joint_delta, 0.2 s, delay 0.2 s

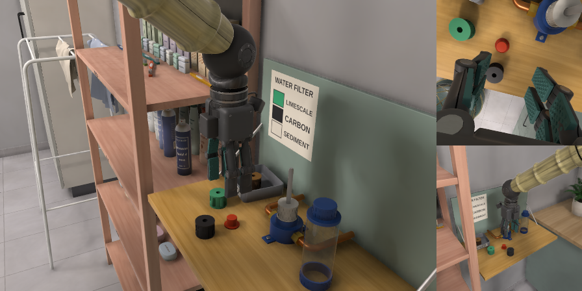R joints 147 28 4 95 -32 -54 13, 763 -436 127, 1 0 -100, -11 -99 0, 58. Torso joints 556. Camera 403 -951 482, 50 76 -42, 84 -55 0

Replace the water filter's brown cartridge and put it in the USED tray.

R491492486576483580536500 T499
